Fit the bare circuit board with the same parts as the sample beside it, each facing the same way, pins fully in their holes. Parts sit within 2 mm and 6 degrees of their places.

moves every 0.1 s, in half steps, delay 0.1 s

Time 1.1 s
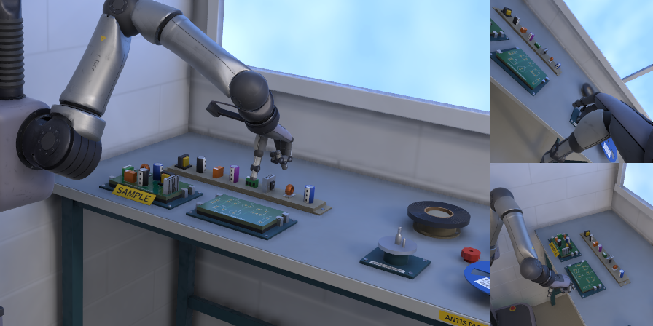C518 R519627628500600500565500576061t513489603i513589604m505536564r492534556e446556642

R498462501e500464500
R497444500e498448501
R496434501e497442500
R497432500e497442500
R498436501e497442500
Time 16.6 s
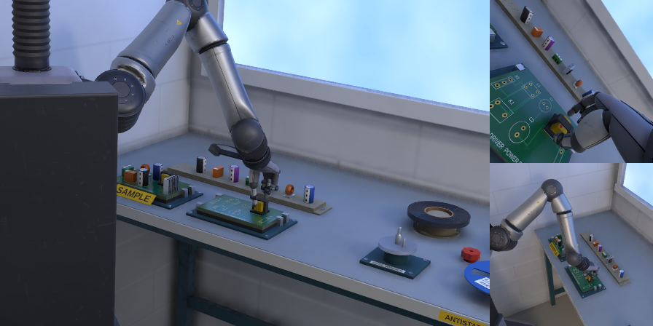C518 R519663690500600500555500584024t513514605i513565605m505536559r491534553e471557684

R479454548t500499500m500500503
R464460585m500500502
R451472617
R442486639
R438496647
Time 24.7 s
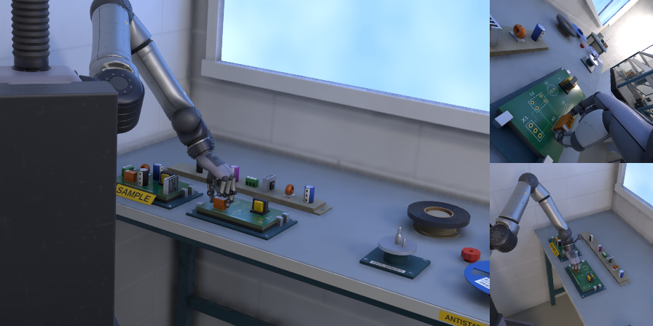C518 R496668692500600501584501446018t513518604i512559605m506538553r491536547e431564694

R496496498t500497500m500499506r500499504
R494494499i500503500m500499507r500499504
R496484501m500499506r500499505
R500470500m500500504r500499504
R515450506r500499504
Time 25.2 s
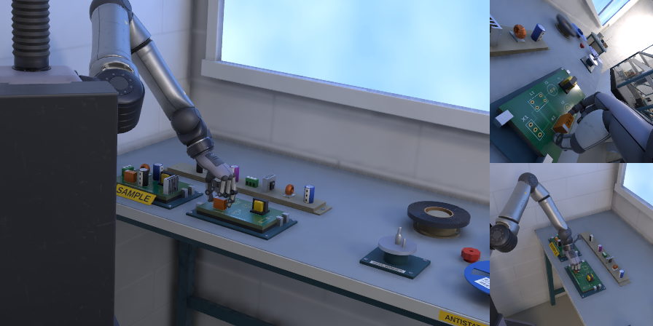C518 R495667692500600501584501446023t513514604i512564605m506536560r491534553e430563693

R534434515m500501502r500500502
R571438534
R607452549499502498500t500501500i500499500
R635474563
R649488568e622534518
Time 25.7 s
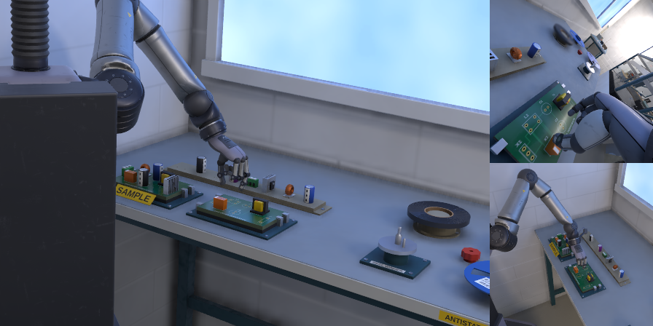C518 R507657698500600501584501446023t513514604i512564605m506537562r491534555e440559692

R653500570
R653508567500502500500
R644512564
R629514558
R601512544
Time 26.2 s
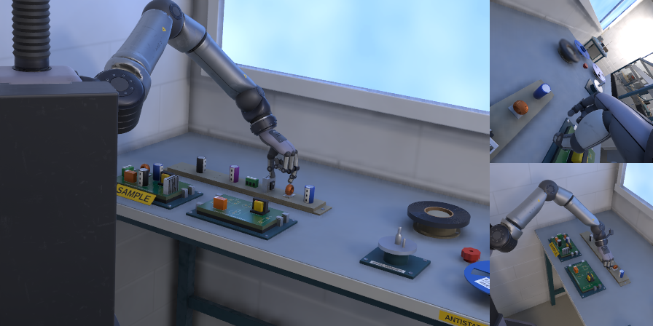C518 R537658712499600500583501445022t513515604i512563605m506537562r491534555e465571694

R571510531
R542506519
R523504510
R509502506500500497500
hold
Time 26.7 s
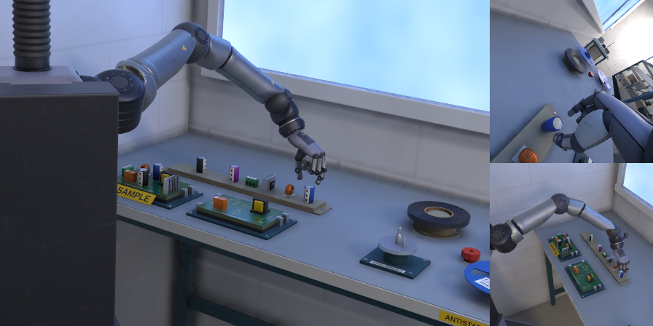C518 R549660717499600500583501445022t513515604i512563605m506537562r491534555e473578694

hold
hold
R499498498
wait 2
R499508498
R499518498
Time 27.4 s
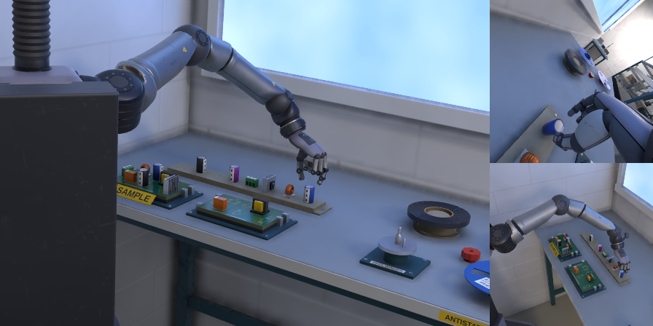C518 R550660717500600500583500445022t513515604i512563605m506537562r491534555e473579694

R499528498
R499530498t500504500i500496500
R497526500t500505500i500495500
R499518498
R499512498t500504500i500496500
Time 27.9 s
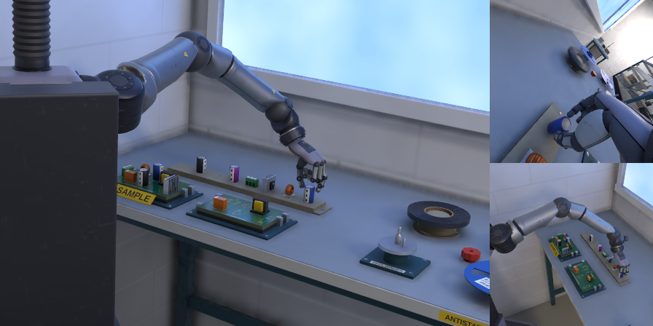C518 R550666718500600500583500445017t513519604i512559605m506537562r491534555e474583694

Rt500503500i500496500
Rt500503500i500496500
Rt500504500i501495500
Rt500501500i501498500
Rt500506499i501495499m500500499r500500499
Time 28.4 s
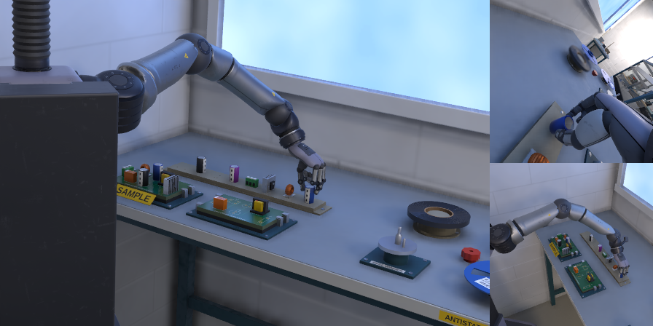C518 R550666718500600500583500445013t513521605i513556606m506537562r491534555e474584695

R497496500t501510497i501491497m500500497r500500497
R497486500501498502500t501511497i501490497
R495474496500496500500t501512497i501489497m500500497
R483454490500480500500m500500497r500500498
R466438481500462500500r500500498
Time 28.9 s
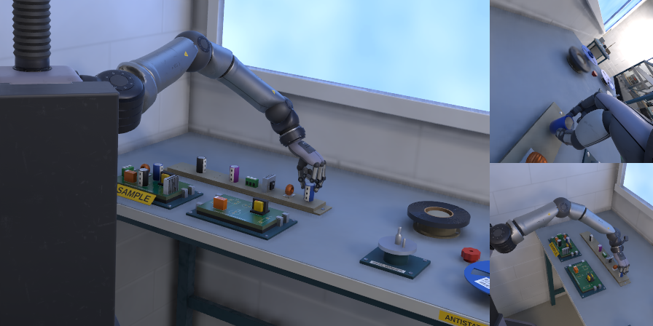C518 R549664717500600500585500447011t513522604i513555605m506537558r491534552e473580694

R443432471500436500500i502489497m500500497r500500498
R425438461500416500500
R415450454500402500500m500500498r500501498
R410462450500396500500m500500498
R407472450500392500500
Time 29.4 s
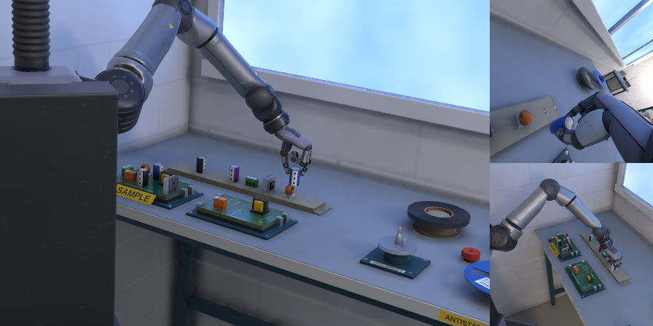C518 R536653711500600500600500499011t513522604i513555605m506537555r491535549e462558688

R404480450500390500500m500500498r500501498e491422434
R403490451500388500500
R404502452501392502500
R411524459501402502500
R426544465501418502500
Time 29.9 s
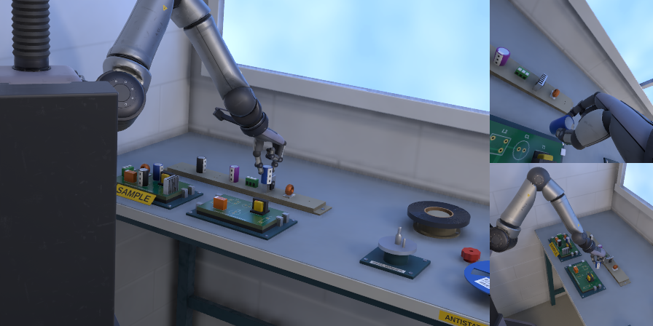C518 R518651701501600500574500567011t513523604i513555605m506537553r491536547e462546677

R450554477501444502500
R470554487
R486542495
R493528498500496500500
hold
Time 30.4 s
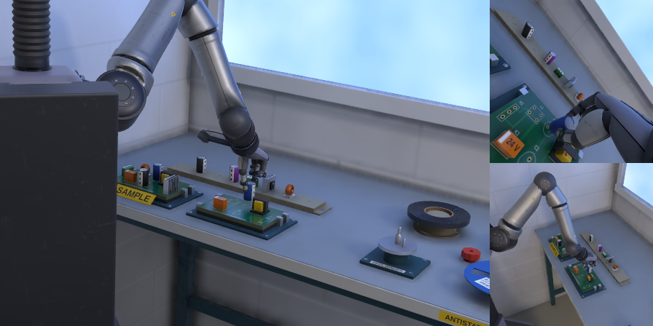C518 R512661698500600500555500583011t513523604i513555605m506537553r491536547e467552681

hold
hold
R499500498
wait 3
R497502500
R497504500500502500500
R497504502
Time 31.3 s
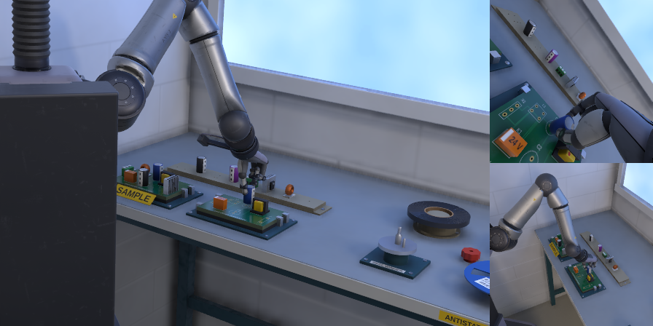C518 R512662698500600500555500583011t513523604i513555605m506537553r491536547e468553681

R498504501
R497508500500502500500
R499512498
hold
Rt502511498m500501499r500501499
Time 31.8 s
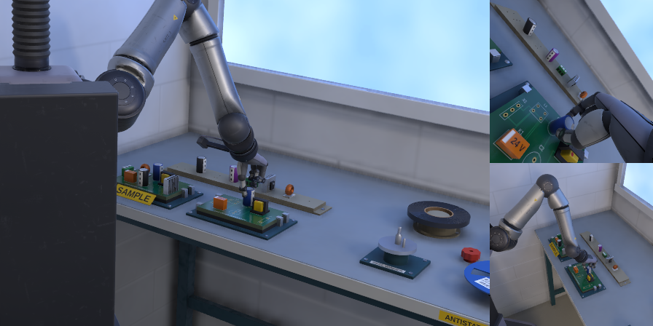C518 R512664699500600500556500583011t513523604i513555605m506537553r491536547e468554682

hold
hold
hold
R497502500t501506499i501494499
Rt499500500i500499500
Rt500498500i500502500
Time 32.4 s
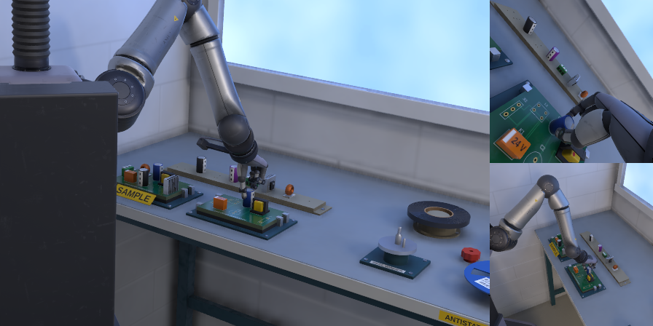C518 R512664699500600500557500582012t514522605i513556606m506538552r491537546e468554683

Rt500497500i500503500
Rt500496500i500504500
Rt500495500i500505500m500499503r500499502
Rm500498506r500498505
R499494498m500499507r500498506
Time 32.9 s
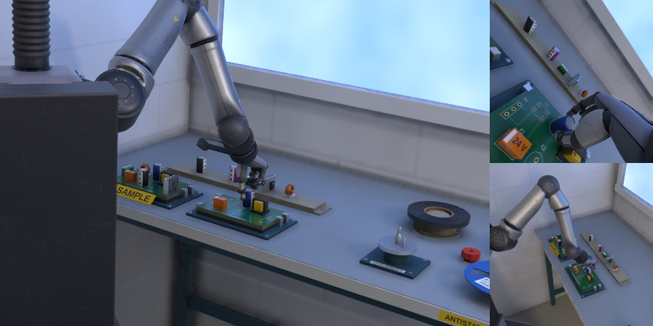C518 R512664699500600500557500582020t513517605i513561605m506537555r491535548e468555683

R497484500t500491500i500510500m499499506r500498506
R498470501t500491500i500510500m499500504r500499504
R500444507m500500503r500500503
R506424518
R518424547m500500501
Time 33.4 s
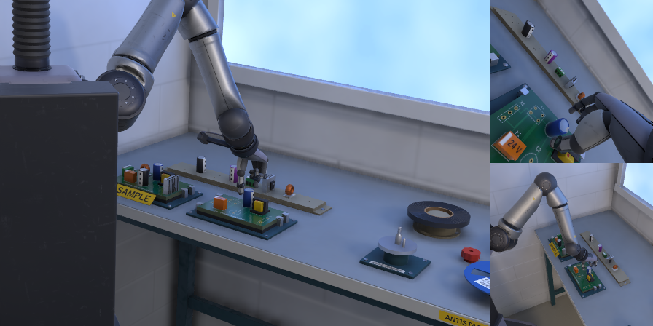C518 R512658700500600500556500583034t513508605i513571605m505536562r491534555e466549679

R531442577500498500500
R543478610
R552508631
R551530634
R546538623
